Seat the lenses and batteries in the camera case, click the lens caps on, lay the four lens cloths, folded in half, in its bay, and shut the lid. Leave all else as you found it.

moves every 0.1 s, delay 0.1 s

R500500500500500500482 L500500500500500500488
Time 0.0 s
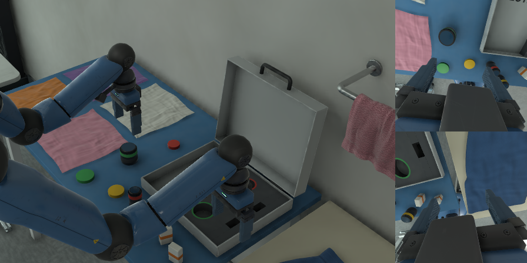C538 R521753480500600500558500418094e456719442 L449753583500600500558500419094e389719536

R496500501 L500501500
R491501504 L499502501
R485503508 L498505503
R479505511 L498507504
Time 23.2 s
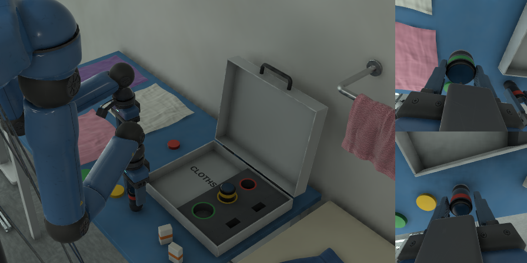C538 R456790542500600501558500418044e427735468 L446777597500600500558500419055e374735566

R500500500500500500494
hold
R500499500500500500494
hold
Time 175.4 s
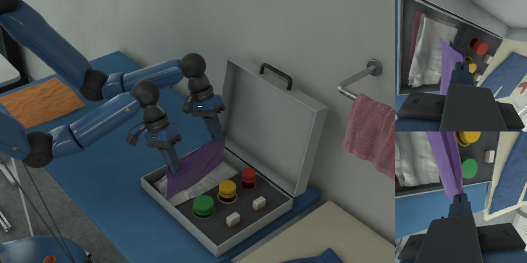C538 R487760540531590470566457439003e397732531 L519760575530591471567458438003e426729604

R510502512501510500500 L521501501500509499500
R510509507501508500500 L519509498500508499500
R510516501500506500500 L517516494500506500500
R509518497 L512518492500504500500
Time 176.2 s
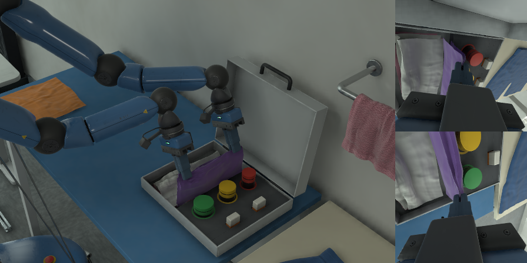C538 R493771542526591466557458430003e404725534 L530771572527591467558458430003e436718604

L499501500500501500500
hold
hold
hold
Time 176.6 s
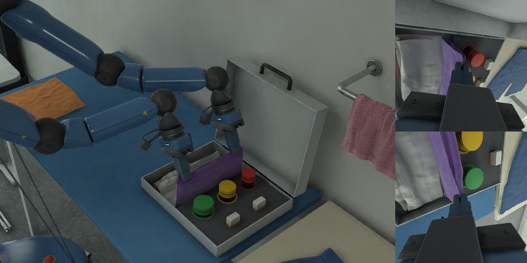C538 R493771542526591467557458430003e403725534 L530771572526591467557458429003e436717604

hold
hold
L500500500
R500500500
R499501502 L498500502
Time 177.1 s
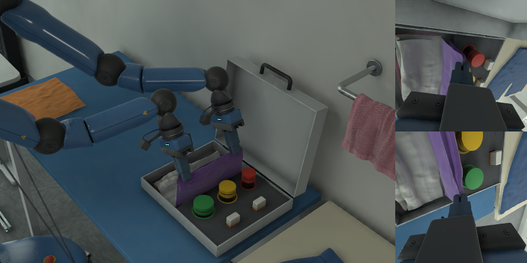C538 R493771542526591467557458430003e403725534 L530771572526591467557458429003e436717604

R497501504499500499500 L497501504499500499500
R494502506 L495503507
R493503508498500498500 L493502509498500498500
R491504511498500498500 L491504511498500498500
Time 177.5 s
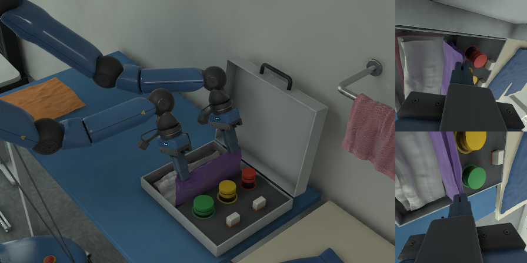C538 R491772544528589465556455431003e401726535 L528772574528590465556456430003e433722606

R489506513498500498500 L490506512498500498500
R490507513497500498500 L490506513497500498500
R490507513497500498500 L489507513497500498500
R489507512497500498500 L489508512497500498500
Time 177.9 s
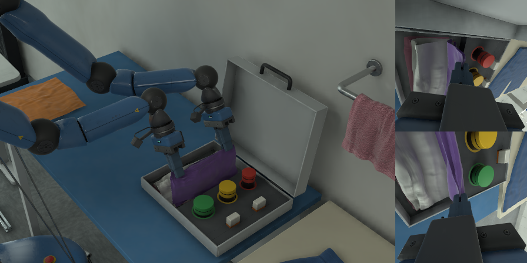C538 R487775550531587461555451433003e397729538 L524775580530587462555451432003e426729610

R489508512498500497500 L490508512498500497500
R490508512498500497500 L490508512498500497500
R490509511497500498500 L490509512497500498500
R491510511497500498500 L491510511497500498500
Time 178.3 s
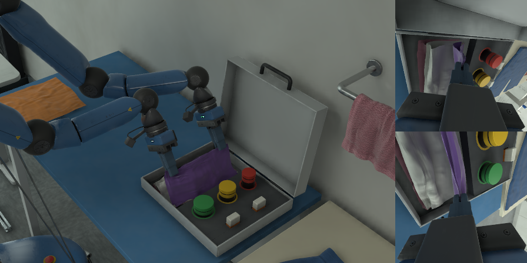C538 R482779556534584458553446435003e393731541 L519779586534585458553447435003e420735613

R492511510497500498500 L492511510497500497500
R492512510497500498500 L492512509497500497500
R492512509497500497500 L493512509497500498500
R493511508498500497500 L494511508497500498500
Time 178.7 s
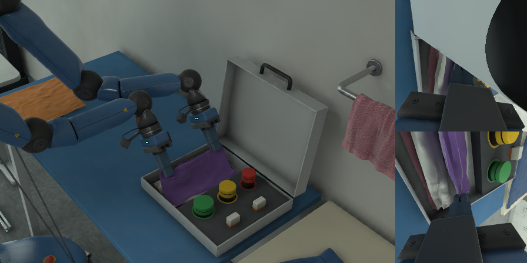C538 R479784560537581454551441438003e391732543 L516784590537581455551442437003e415739616

R495510506498500498500 L494510506498500498500
R496507504 L496507504499500498500
R497505503499500499500 L497505503499500499500
L498503502
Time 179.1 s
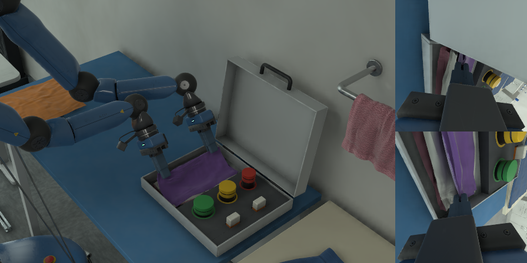C538 R477788562539579452550439439003e390732545 L514788592539579453550439439003e412741617

hold
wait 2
R499500500500500500515 L500500499500500500515
hold
hold
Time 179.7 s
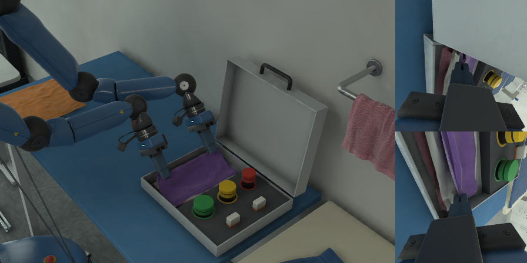C538 R477788562539579452550438439003e390732545 L514788592538579453550439439003e412741617

hold
hold
hold
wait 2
R498496502 L498496502
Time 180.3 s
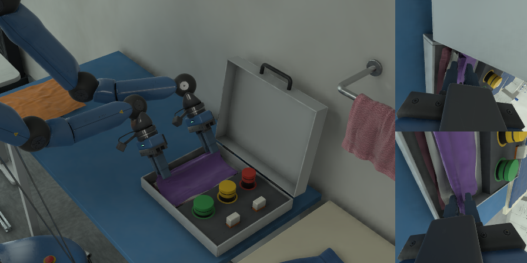C538 R477788562539579452550438439018e389732545 L514788592539579452550439439018e412741617

R497492504 L496492504
R494489506 L494489507
R492486508 L492486508
R490483509501500501500 L490483509501500501500
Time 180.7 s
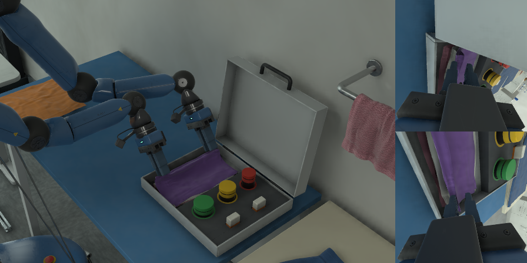C538 R475785564539579452550438439018e388733546 L512785594539579453550439439018e409743618

R490481509502500502500 L489481510502500502500
R490482507504500504500 L489481508504499504500
R490483505506499505500 L489483505506499505500
R490485502506499505500 L489485504506499505500
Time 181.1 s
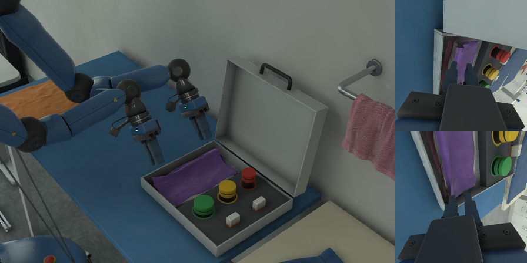C538 R471777568535583456553444436018e386734545 L507777598536583457553444437018e408743618

R490487501506499505500 L489487503506499505500
R492488501505499505500 L491488503506499505500
R493490502504499504500 L493490503505499504500
R495492502504500503500 L494492502503500503500
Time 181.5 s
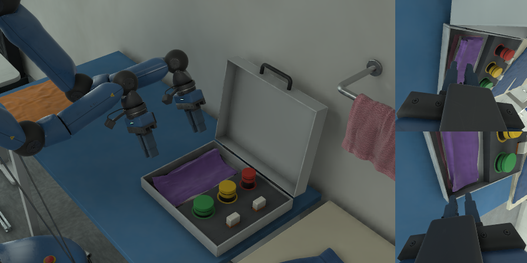C538 R467771569530588464558453433018e386735544 L503771600530589465558454433018e409743617

R497495501503500503500 L496495501502500503500
R498497500 L498497500
hold
hold
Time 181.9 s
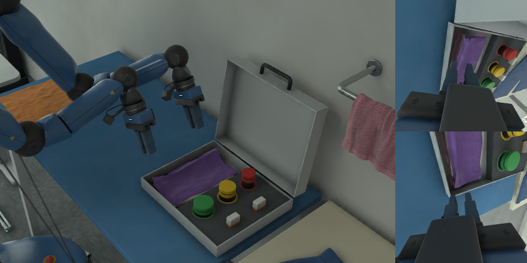C538 R466769569527591468559458432018e386735543 L502769600528590468560457432018e410742617

hold
B499501502
B498502509
B496504518
B493506528
